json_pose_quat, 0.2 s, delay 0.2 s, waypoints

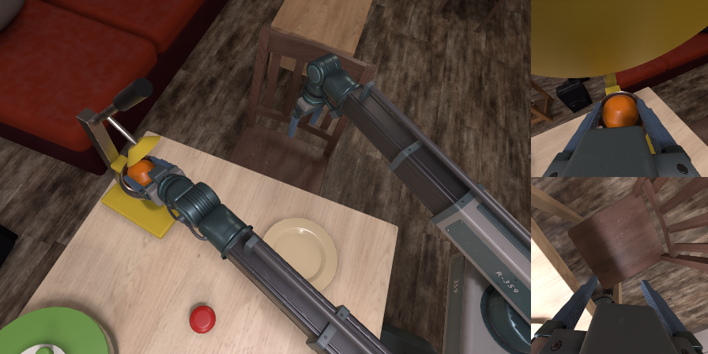R 615 -555 843, 0 0 -100, -56 -83 0, 80. L 925 -183 953, 78 -31 -54, -38 -93 -1, 63. Camera 603 94 1648, 6 -48 -88, -93 -34 12
{"right": {"position": [0.615, -0.555, 0.843], "rotation": [0.000, 0.956, -0.293, 0.002], "gripper": 0.080}, "left": {"position": [0.925, -0.183, 0.953], "rotation": [0.088, 0.860, -0.170, 0.472], "gripper": 0.063}}

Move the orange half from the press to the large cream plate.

{"right": {"rotation": [0.000, 0.957, -0.290, -0.002]}, "left": {"position": [0.918, -0.180, 0.954], "rotation": [0.090, 0.862, -0.170, 0.468], "gripper": 0.061}}
